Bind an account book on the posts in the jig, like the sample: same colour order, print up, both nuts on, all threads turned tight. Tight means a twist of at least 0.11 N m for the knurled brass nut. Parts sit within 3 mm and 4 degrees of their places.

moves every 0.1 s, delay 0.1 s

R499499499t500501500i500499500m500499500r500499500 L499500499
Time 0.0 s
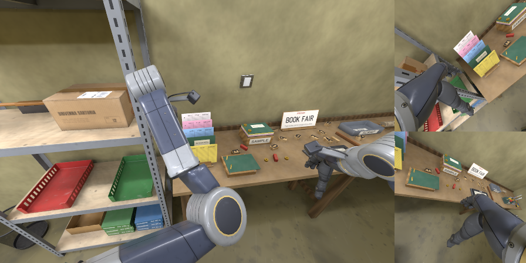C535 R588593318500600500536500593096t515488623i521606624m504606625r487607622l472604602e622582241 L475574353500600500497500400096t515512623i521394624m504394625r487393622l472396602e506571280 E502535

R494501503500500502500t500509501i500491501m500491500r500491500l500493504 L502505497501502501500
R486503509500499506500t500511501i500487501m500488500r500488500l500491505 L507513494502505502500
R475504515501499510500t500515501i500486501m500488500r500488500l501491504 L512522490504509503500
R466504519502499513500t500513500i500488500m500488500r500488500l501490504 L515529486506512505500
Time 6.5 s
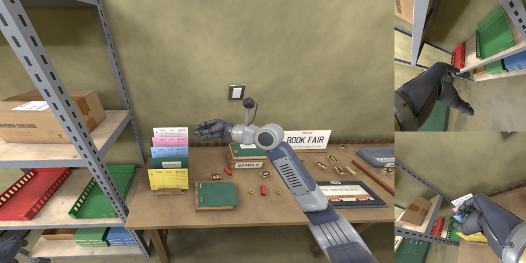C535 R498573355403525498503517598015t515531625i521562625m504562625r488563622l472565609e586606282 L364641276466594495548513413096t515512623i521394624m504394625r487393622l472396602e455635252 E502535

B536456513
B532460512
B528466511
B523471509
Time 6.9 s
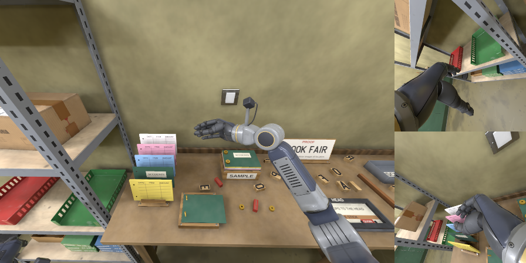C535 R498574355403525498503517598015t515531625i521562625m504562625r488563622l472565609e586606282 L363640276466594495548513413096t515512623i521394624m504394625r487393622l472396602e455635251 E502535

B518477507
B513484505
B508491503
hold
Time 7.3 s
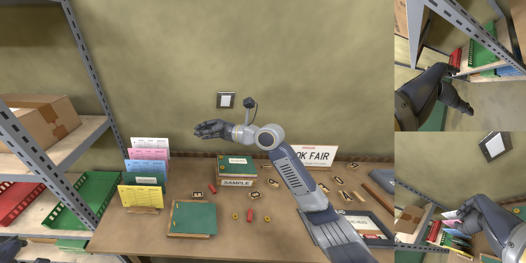C535 R498573354403525498503517598015t515531625i521562625m504562625r488563622l472565609e585606282 L363640276466594495548513413096t515512623i521394624m504394625r487393622l472396602e454635251 E502535

hold
hold
hold
hold
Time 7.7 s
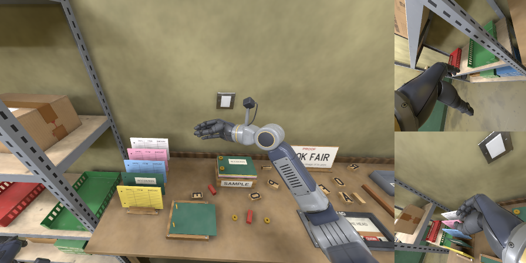C535 R498573355403525498503517598015t515531625i521562625m504562625r488563622l472565609e587606282 L364641276466594495548513413096t515512623i521394624m504394625r487393622l472396602e456635252 E502535

L501499500
E499512
E496537
E494564
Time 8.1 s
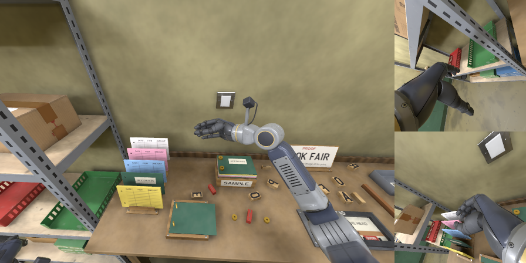C536 R498573355403525498503517598015t515531625i521562625m504562625r488563622l472565609e586606282 L364640276466594495548513413096t515512623i521394624m504394625r487393622l472396602e455635252 E502535

E493577
E493569
E496544
hold
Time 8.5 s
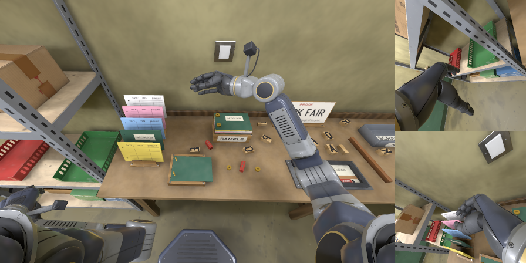C552 R494566359403525496500517598015t515531625i521562625m504562625r488563622l472565609e585599289 L362633276466594494551513415096t515512623i521394624m504394625r487393622l472396602e454628255 E500552

hold
hold
hold
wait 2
R496509501
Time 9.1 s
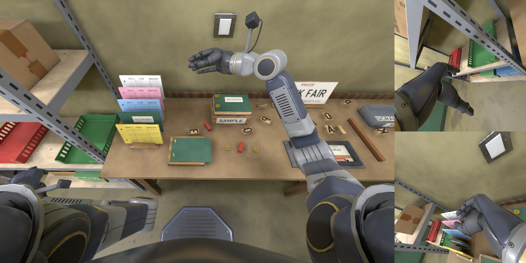C556 R493564360403525495499517598015t515531625i521562625m504562625r488563622l472565609e584597291 L362631277466594493551513415096t515512623i521394624m504394625r487393622l472396602e454626256 E500556

R491520505
R487530509
R484537512
R481543513e486513495
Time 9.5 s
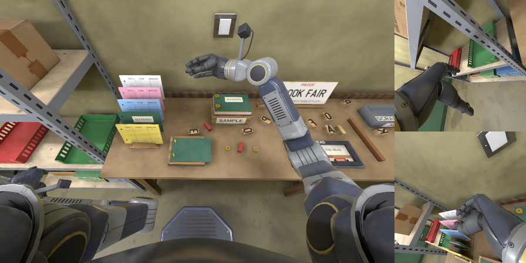C556 R490572363403525495499517599015t515531625i521562625m504562625r488563622l472565609e581601290 L362631277466594493551513415096t515512623i521394624m504394625r487393622l472396602e454626256 E500556

R480546514500501500500e486511496
R480545514e485510498
R478543512
R473535509
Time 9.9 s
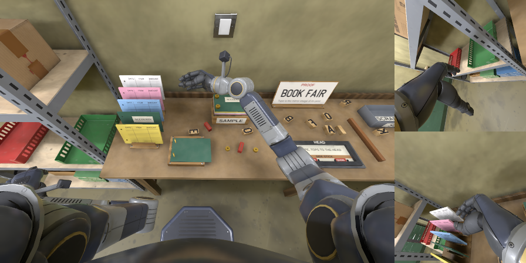C556 R481592370403525495500517598015t515531625i521562625m504562625r488563622l472565609e575606288 L362631277466594493551513415096t515512623i521394624m504394625r487393622l472396602e454626256 E500556

R468525504
R466516500
R467510498
R473506498
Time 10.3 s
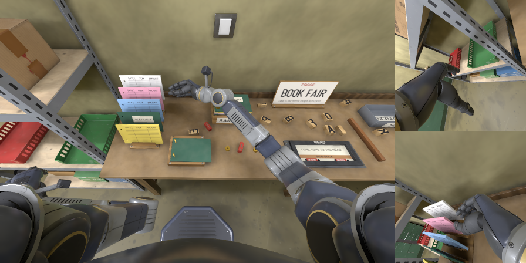C556 R467604372403525495500517598015t515531625i521562625m504562625r488563622l472565609e566607290 L362631277466594493551513415096t515512623i521394624m504394625r487393622l472396602e454626256 E500556

R480504498e489495507
R486502499
R491502499
R495501498
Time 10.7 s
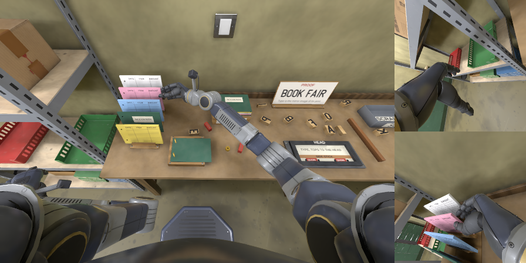C556 R457607372403525496500517598015t515531625i521562625m504562625r488563622l472565609e561606292 L362632277466594493551513415096t515512623i521394624m504394625r487393622l472396602e454626256 E500556

R498500499
R498500499
Rm500501500
hold
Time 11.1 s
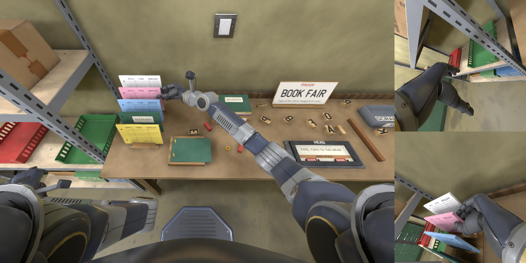C556 R455608372403525496500517598015t515531625i521562625m504561625r488563622l472565609e559606293 L362632277466594493551513415096t515512623i521394624m504394625r487393622l472396602e454626256 E500556

hold
hold
hold
Rt500506500i500495500m500496500r500495500l500495500
hold
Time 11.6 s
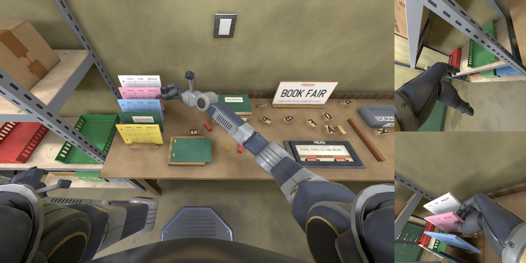C556 R455608372403525496500517598015t515531625i521562625m504562625r488563622l472564609e559606293 L362632277466594493551513415096t515512623i521394624m504394625r487393622l472396602e454626256 E500556

Rt500506500i500495500m500495500r500494500l500495500
Rt500500499i500495500m500495500r500494500l500495500
Ri500495500m500495500r500494500l500495500
Ri500494500m500495500r500494500l500495500
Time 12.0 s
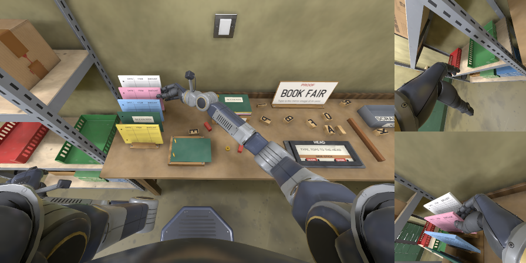C556 R455608372403525496500517598006t515534625i521555626m504556625r487555622l472558609e559606293 L362632277466594493551513415096t515512623i521394624m504394625r487393622l472396602e454626256 E500556

Rt501504499i500497499m500499500r500495500l501495500
Rt502518494i499493496m500498498r500497499
Rt503530488i499488494m500495497r501496498
Rt504534484i499484492m501493496r501494497l500499500
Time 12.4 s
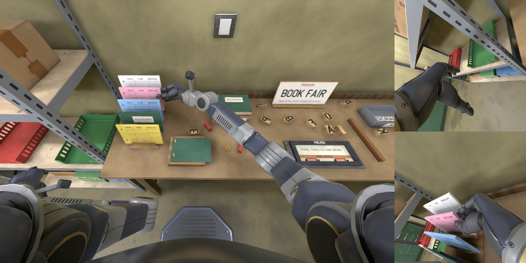C556 R455608372403525496500517598003t515535624i521553625m504553625r487552622l473552609e559606293 L362632277466594493551513415096t515512623i521394624m504394625r487393622l472396602e454626256 E500556

R502495499t504532485r501494497
R504486501i498482492m501492496l500499500
R508477503
R516471504
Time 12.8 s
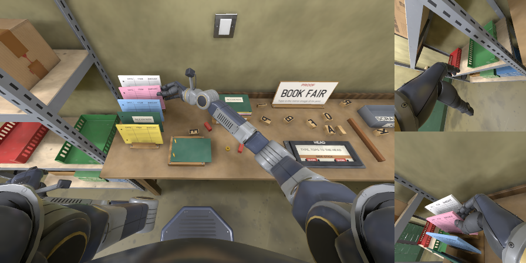C556 R456604372403525496500517599001t515537624i522553625m505553624r487552622l473551609e560605293 L362632277466594493551513415096t515512623i521394624m504394625r487393622l472396602e455626256 E500556

R526472503r501495498
R538479502e523497498
R547486500e527500492
R550488500e526502489
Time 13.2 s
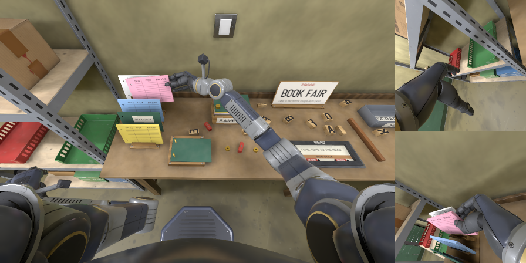C556 R469594374403526496501517598001t516536624i525552625m505552624r487551622l473551609e566603294 L362632277466594493551513415096t515512623i521394624m504394625r487393622l472396602e454626256 E500556

R550489499499500500500e523502488
R550491497498500500500e522502487
R547494493495500501500e521501487
R540501487489500500500
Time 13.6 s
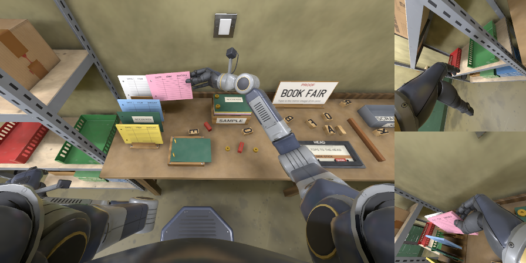C556 R491590374403526496501520598001t516536624i525552625m505552624r487551622l473551609e577604288 L362632277466594493551513415096t515512623i521394624m504394625r487393622l472396602e454626256 E500556

R530507482485500500500
R518511480483501500500i495482491m500494497
R508514479482501500500
R504515478482500500500
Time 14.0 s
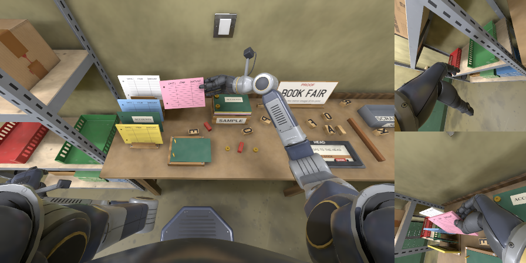C556 R502594366403524491502542591001t516536624i521553626m505552624r487550621l473551609e583605283 L362631277466594493551513415096t515512623i521394624m504394625r487393622l472396602e454626256 E500556

R504515478483500500500
R505514479483501500500
R505514479482501500500e506500495
R505514479482501500500
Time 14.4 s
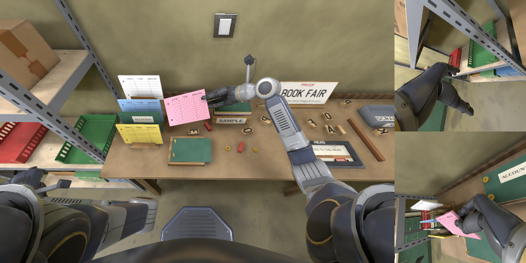C556 R505601357403521487504564576001t515537624i518553625m505552624r488549621l473551609e585607279 L362631277466594493551513415096t515512623i521394624m504394625r487393622l472396602e454626256 E500556

R505514479483500500500
R504514478483500500500
R504515478483500500500
R505515478483501500500
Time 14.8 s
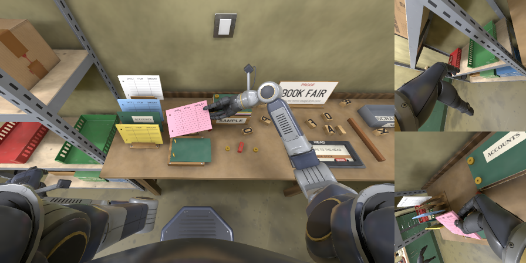C556 R507607348403518483505582557001t515537624i518553625m505552624r488549621l473551609e587608276 L362631277466594493551513415096t515512623i521394624m504394625r487393622l472396602e454626256 E500556

R505514479482501500500
R505514479482500500500
R505515478483500500500
R505515478483501500500t503532485r500499500e502503492
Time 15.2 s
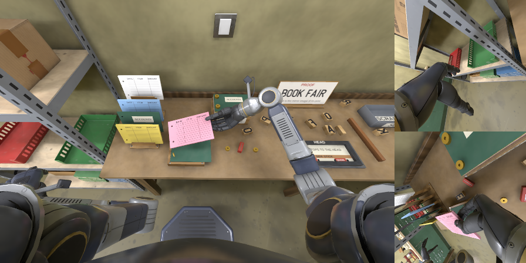C556 R509614338403513480506594532001t515537624i518553625m505552624r488549621l473551609e587610273 L362631277466594493551513415096t515512623i521394624m504394625r487393622l472396602e454626256 E500556

R504515479483501500500
R504518482486500500500
R503518487490500500500i501480490r501497499
R501514493495500500500
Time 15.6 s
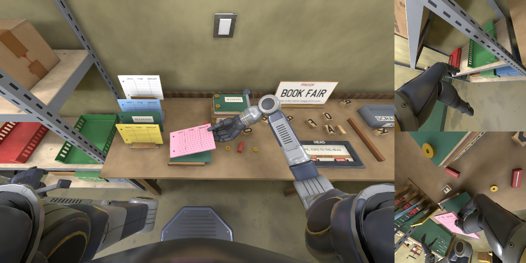C556 R511621330403508479506599510001t514537624i518554625m505552624r487550622l473551609e586613269 L362631277466594493551513415096t515512623i521394624m504394625r487393622l472396602e454626256 E500556

R500510498
R500507499t503533484i498483492r501495498
R500505499
R500502499500500500500
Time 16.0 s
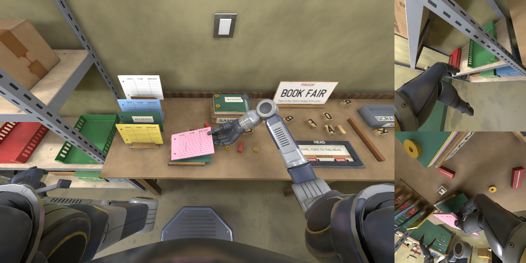C556 R511626329403508479506600507001t514536624i519553625m505552624r488551622l473551609e585614266 L362631277466594493551513415096t515512623i521394624m504394625r487393622l472396602e454626256 E500556

R500501499t505533484i502481491m500495498
hold
hold
hold
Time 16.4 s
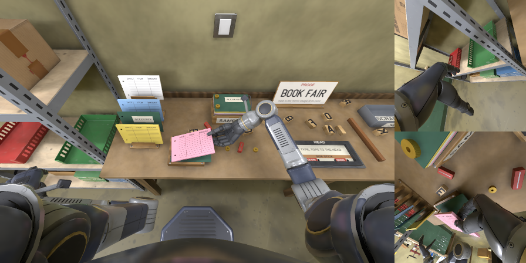C556 R511627329403508479507600507001t514536624i520553625m505552624r488550622l473551609e585614266 L362631277466594493551513415096t515512623i521394624m504394625r487393622l472396602e454626256 E500556

R500501499501502502500
R500502498502504503500
R500503498502505504500
R500503498502505504500
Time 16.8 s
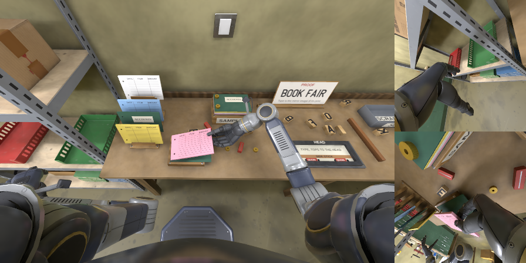C556 R511627329402506483504600509001t515536624i520553625m505552624r488550622l473551609e584616264 L362631277466594493551513415096t515512623i521394624m504394625r487393622l472396602e454626256 E500556

R500503498502505504500
R500502498502503503500
R500501498501502502500
hold
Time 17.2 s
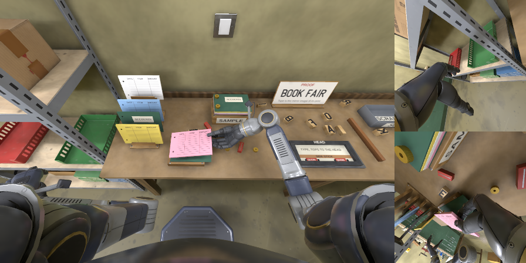C556 R511628329401501489500599512001t515536624i520553625m505552624r488550622l473551609e581619258 L362631277466594493551513415096t515512623i521394624m504394625r487393622l472396602e454626256 E500556

hold
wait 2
R500501498499500501500
R500503498497500501500
R500503498
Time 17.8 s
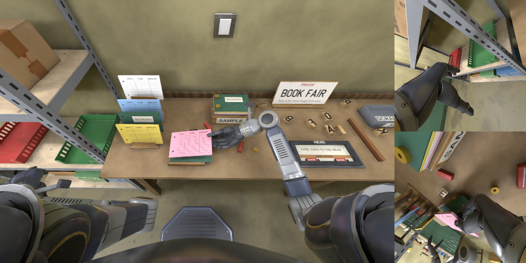C556 R511629329401501489499599511001t515536624i520553625m505552624r488550622l473551609e580620257 L362631277466594493551513415096t515512623i521394624m504394625r487393622l472396602e454626256 E500556

R500503499
R500503498
R500502498
R500501497
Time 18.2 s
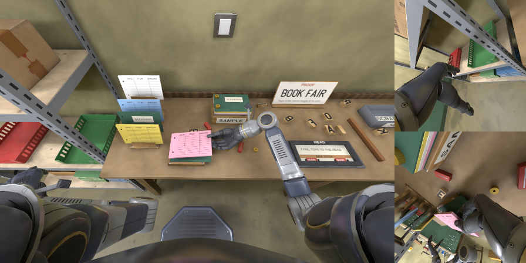C556 R511630329401500489499600509001t515536624i520553625m505552624r488550622l473551609e580620257 L362631277466594493551513415096t515512623i521394624m504394625r487393622l472396602e454626256 E500556

R501500497
R501500498
hold
R500500500
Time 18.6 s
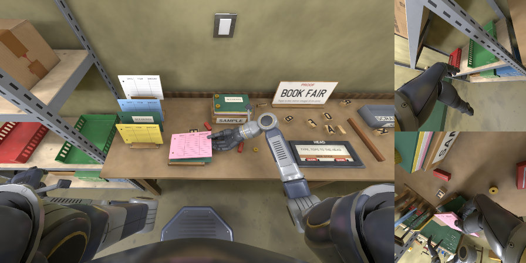C556 R511631328401500489499600509001t515536624i520553625m505552624r488550622l473551609e580621256 L362631277466594493551513415096t515512623i521394624m504394625r487393622l472396602e454626256 E500556

R500500502i499482491m500496498
R501500502
R501500502
Ri497484493
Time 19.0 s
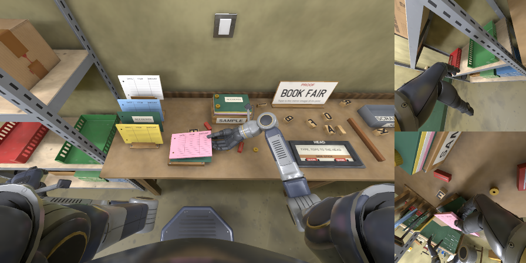C556 R511631329401500489499600509002t515536624i522552625m505552624r488550622l473551609e580620257 L362631277466594493551513415096t515512623i521394624m504394625r487393622l472396602e454626256 E500556

R499500500
R499500499
R499500497t503532484i499480490
R500500495
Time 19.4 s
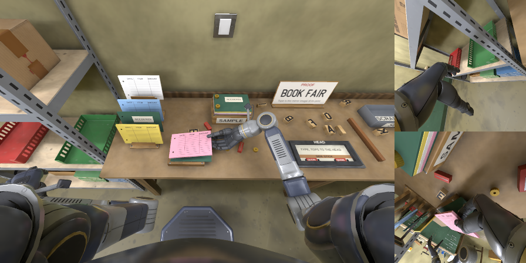C556 R511632330401500489499600509001t515537624i519554626m504553624r488550622l473551609e580620257 L362631277466594493551513415096t515512623i521394624m504394625r487393622l472396602e454626256 E500556

R500500495
R500499496t502532484i497483492r500495497e503499499
hold
R500501500i496485493
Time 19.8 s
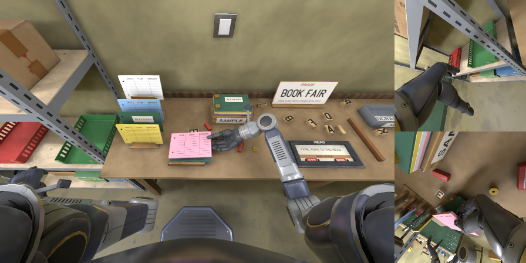C556 R511632328401500489499600509001t516537624i524553625m504553624r488551622l473551609e580620256 L362631277466594493551513415096t515512623i521394624m504394625r487393622l472396602e454626256 E500556

R500502502
R500503501
R500504500500500498500i497482491
R500505499
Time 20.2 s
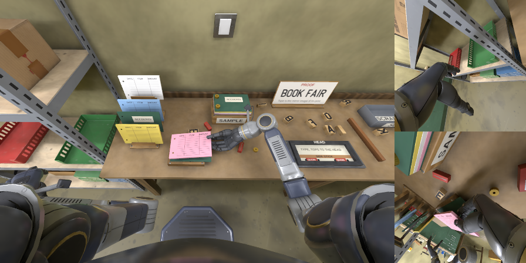C556 R511633329401500489499600509001t516537624i522554626m504553625r487550622l473551609e580620256 L362631277466594493551513415096t515512623i521394624m504394625r487393622l472396602e454626256 E500556

R500505499500500498500
R500505499500500498500
R500505499500500498500
R500505500500500498500
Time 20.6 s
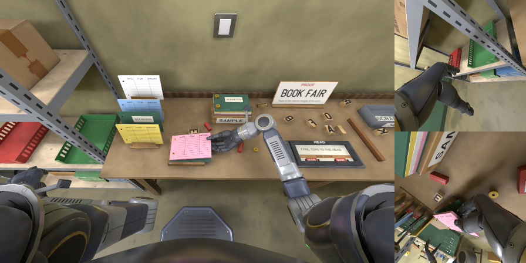C556 R510635329401504489503600509001t516537624i523554625m504553625r487550622l473551609e580620256 L362631277466594493551513415096t515512623i521394624m504394625r487393622l472396602e454626256 E500556

R500504500500500498500
R500502499
Rt501531485r502494497
hold
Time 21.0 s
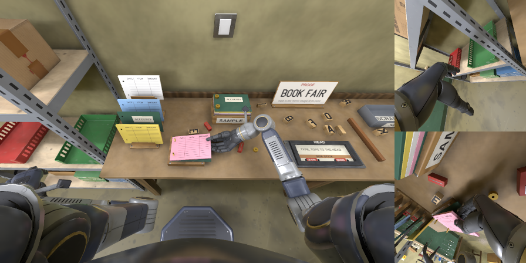C556 R510637329401506489505599509001t516537624i523554625m504553624r487550622l473551609e580620257 L362631277466594493551513415096t515512623i521394624m504394625r487393622l472396602e454626256 E500556

hold
R500499500498498495500t500517494i498491496m500498499r500497499
R500497500496496490500t500501500i500499500m500501500r499500500
R500495500495495487500t500498500i500501500m500501500r500501500l500502500
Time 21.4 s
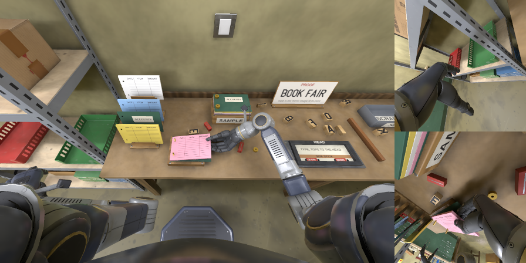C556 R510637329402511487511599507002t516537624i522554625m504553625r487551622l473551609e581619259 L362631277466594493551513415096t515512623i521394624m504394625r487393622l472396602e454626256 E500556

R500495500494494487500t500497500i501503500m500502500r500502500l500503500
R499495500494494487500t500497500i500504500m500503500r500503499l500505500
R499494500495494487500t500496500i500507500m500506500r500509499l500508500
R500496500497496492500t500497500i499505500m500506500r500509499l500511500
